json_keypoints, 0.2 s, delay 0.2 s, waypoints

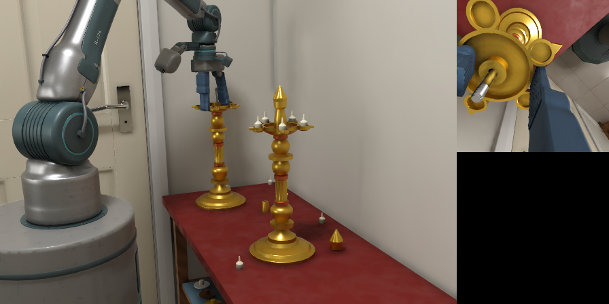R 479 353 305, -2 -1 -100, -91 -41 2, 65. Base. Camera -44 -1101 520, 36 90 -22, 92 -38 -3
{"arm": {"points": [481.6, 353.7, 424.7, 517.5, 370.2, 303.8, 440.5, 335.3, 305.7]}, "base": [0.0, 0.0, 0.000]}

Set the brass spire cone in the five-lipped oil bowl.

{"arm": {"points": [479.8, 350.9, 486.0, 502.8, 361.3, 365.4, 452.2, 338.6, 366.6]}, "base": [0.2, -0.1, 0.000]}
